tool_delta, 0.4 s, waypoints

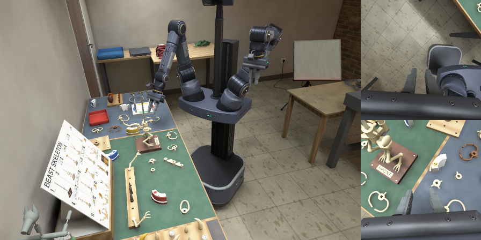R -215 718 1330, -34 85 -41, -77 0 64, 34. L 343 457 1118, 0 100 0, -80 0 61, 18. Base. Camera 849, -2 51 86, 100 5 0

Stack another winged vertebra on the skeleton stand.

R471546580471519539500 L500500500 B500500500
